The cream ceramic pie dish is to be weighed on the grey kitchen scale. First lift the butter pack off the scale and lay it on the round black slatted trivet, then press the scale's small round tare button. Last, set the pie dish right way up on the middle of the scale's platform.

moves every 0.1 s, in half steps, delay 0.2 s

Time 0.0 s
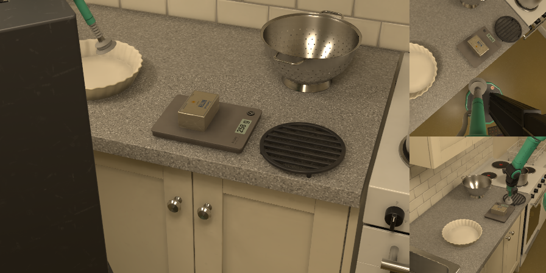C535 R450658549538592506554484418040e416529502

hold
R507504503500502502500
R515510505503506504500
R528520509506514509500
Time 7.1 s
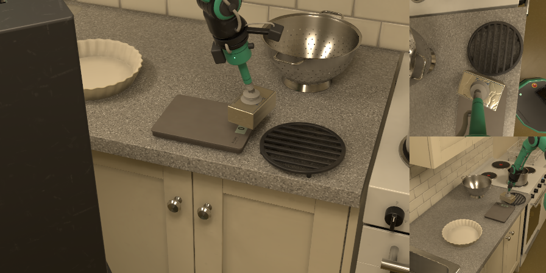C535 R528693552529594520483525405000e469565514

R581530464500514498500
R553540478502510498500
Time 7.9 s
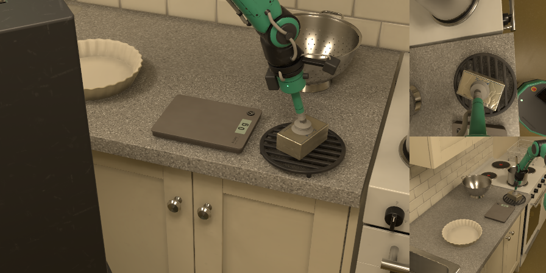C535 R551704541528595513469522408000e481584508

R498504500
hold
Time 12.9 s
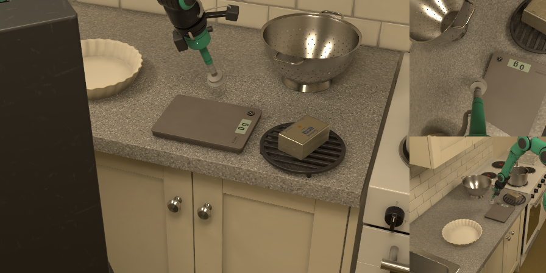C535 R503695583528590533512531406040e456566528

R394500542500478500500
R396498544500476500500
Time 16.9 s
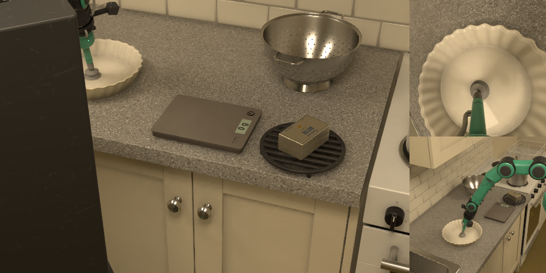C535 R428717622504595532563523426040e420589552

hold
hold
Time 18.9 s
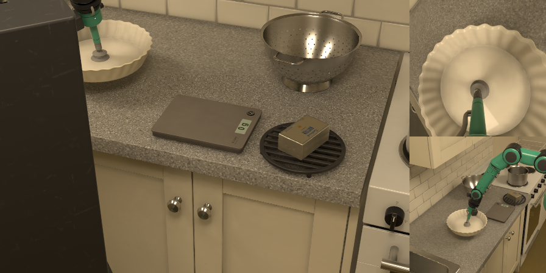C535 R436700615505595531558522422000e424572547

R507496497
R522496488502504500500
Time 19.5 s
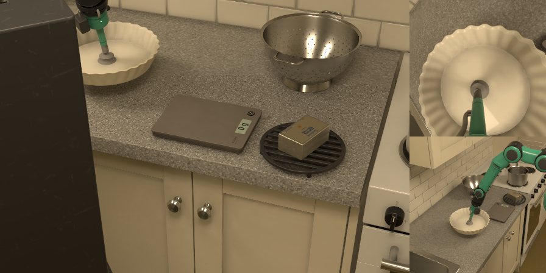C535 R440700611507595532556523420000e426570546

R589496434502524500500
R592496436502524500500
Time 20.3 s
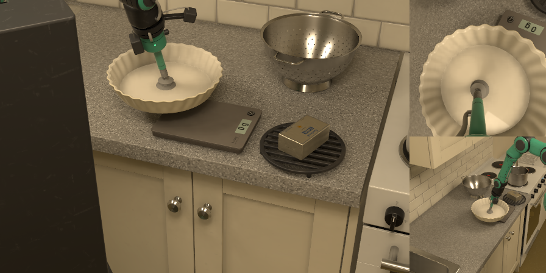C535 R480700581517595527522523405000e447565533

R566526451502520500500
R540536472502512498500
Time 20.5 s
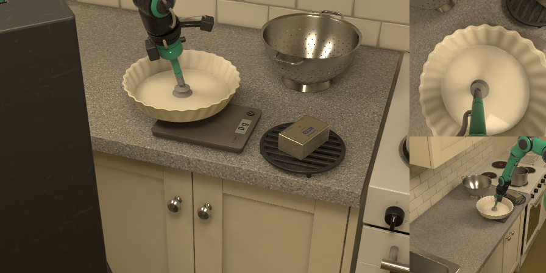C535 R490701573519595526513523404000e452566528

R519534490
R504526499
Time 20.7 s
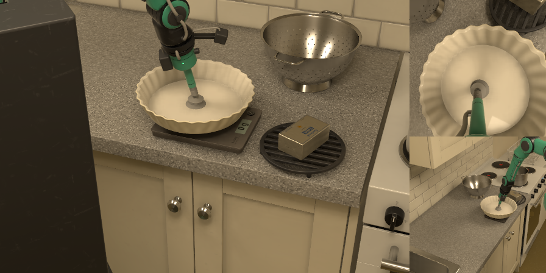C535 R496705568520595525506524403000e456570525

R501518506498500498530
hold
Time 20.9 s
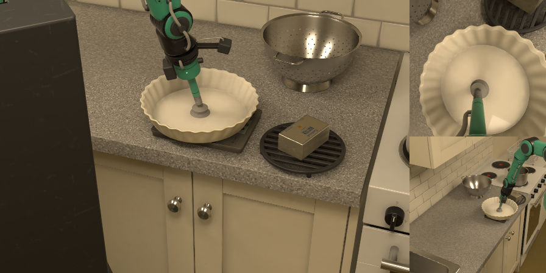C535 R497709567521595524506523403000e457574524

R499504506500500500500
R497502507
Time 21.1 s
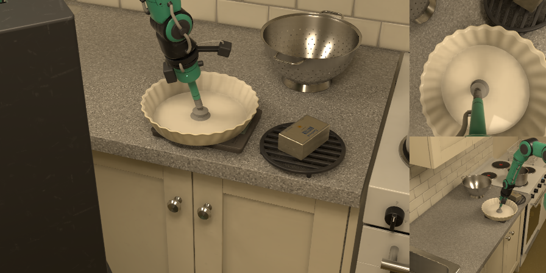C535 R497710567521595524506523403000e458575526

hold
hold
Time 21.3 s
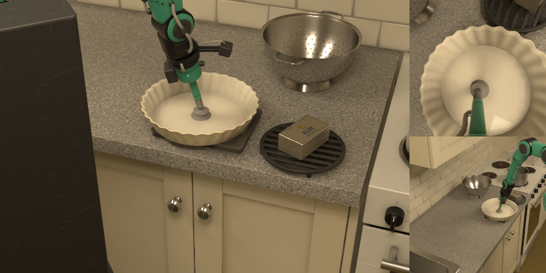C535 R498711568521595523506522403040e459575526

hold
hold
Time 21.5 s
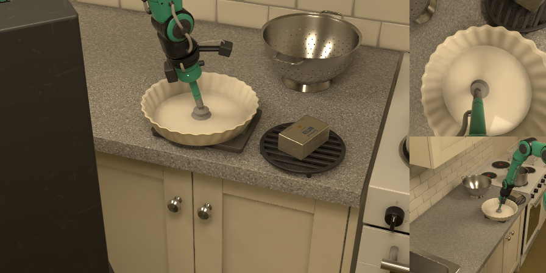C535 R498711568521595524506523403040e458575526

hold
R495488497
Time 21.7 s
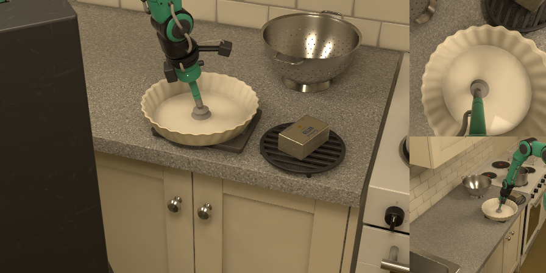C535 R498711568521595524506523403040e458575526

R490472492502500498500
R485448486504500497500
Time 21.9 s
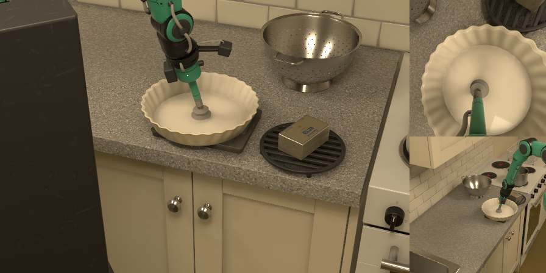C535 R497710568521595524506523403040e458575526

R482430479505500495500
R479416475507500495500
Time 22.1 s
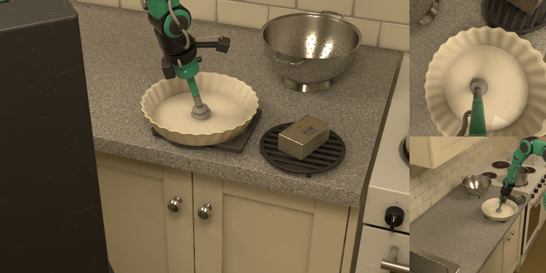C535 R496707567522595524506523403040e457572525

R474414470507500495500
R477420474507500495500
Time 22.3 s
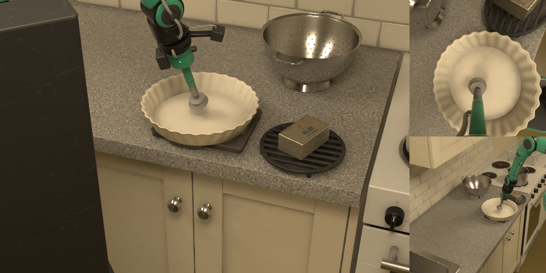C535 R495700565524594526507525403040e453566520

R479434477505500495500
R487454484504500497500
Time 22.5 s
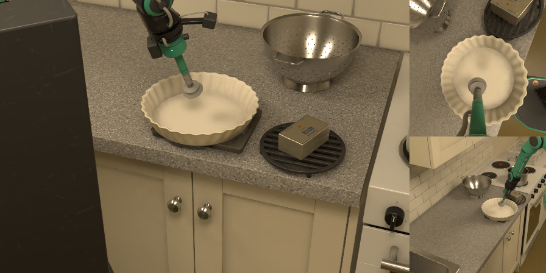C535 R491689561526592529507528404040e447559514

R492470491502500498500
R497486494
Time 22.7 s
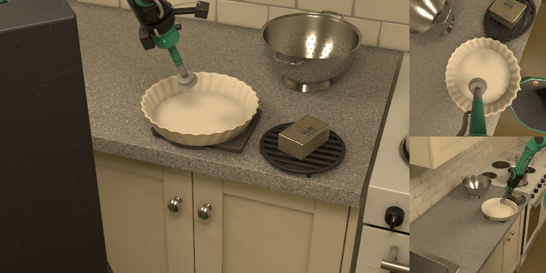C535 R490684560528591531508530405040e442554508

hold
hold
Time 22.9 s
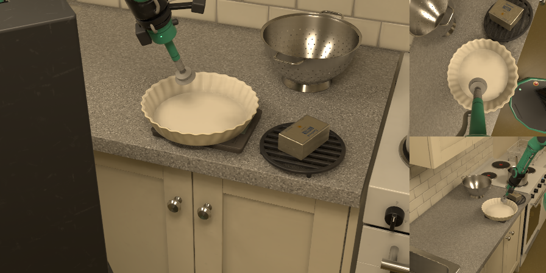C535 R489680558529590531508530405040e439552506

hold
hold
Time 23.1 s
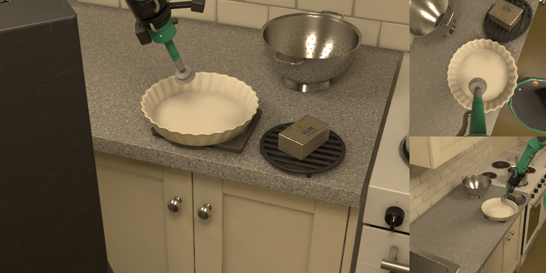C535 R489680558529590531508530405040e439551506

hold
R498500502
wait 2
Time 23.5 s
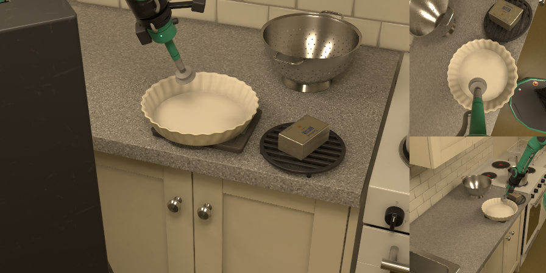C535 R489680558529591531508530405040e439551506

hold
hold
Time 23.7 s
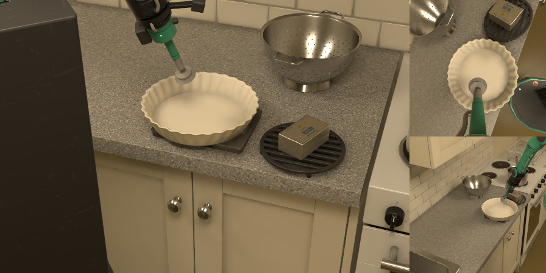C535 R489680558529591531508530405040e439551506

hold
hold
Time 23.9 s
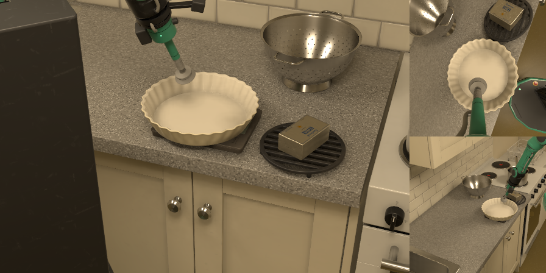C535 R489680558529591531508530405040e439551506

hold
hold
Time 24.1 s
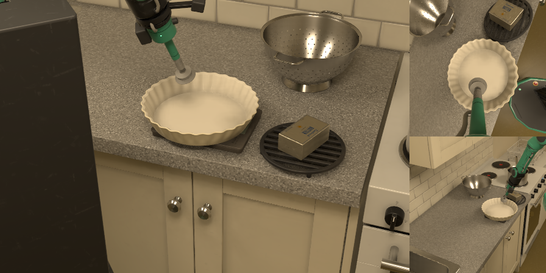C535 R489680558529591531508530405040e439551506

hold
hold
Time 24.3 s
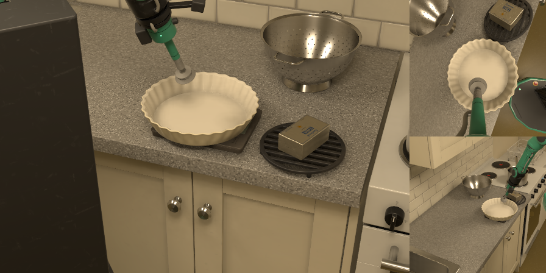C535 R489680558529591531508530405040e439551506

hold
hold
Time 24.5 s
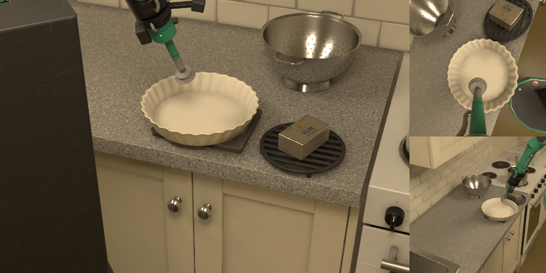C535 R489680558529591531508530405040e439551506

done
